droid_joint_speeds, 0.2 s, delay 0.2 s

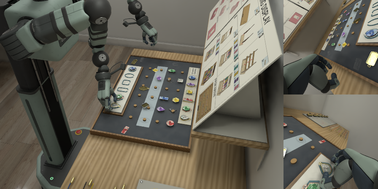R joints 114 -17 45 125 74 -4 136, 361 -137 39, 35 1 -94, 1 -100 -1, 23, tips 14 14 90, 14 62 92, 5 37 61, -8 33 54. L joints 152 83 16 130 42 14 -76, 409 304 83, 0 1 -100, -92 38 0, 7, tips 15 -25 91, 15 -54 92, 5 -36 63, -8 -34 55. Torso joints 764. Base. Camera 705 -895 805, -21 73 -65, 97 26 -3

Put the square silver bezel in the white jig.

[0.13, 0.12, 0.09, -0.24, 0.00, -0.35, -0.19, 0.74, 0.000, 0.000, 0.000, 0.000, 0.000, 0.000, 0.000, 0.000, 0.000, 0.000, 0.000, 0.000, -0.01, -0.01, 0.00, 0.00, -0.01, 0.00, 0.00, 0.90, 0.000, 0.000, 0.000, 0.000, 0.000, 0.000, 0.000, 0.000, 0.000, 0.000, 0.000, 0.000, 0.000, 0.000, 0.000, 0.00]
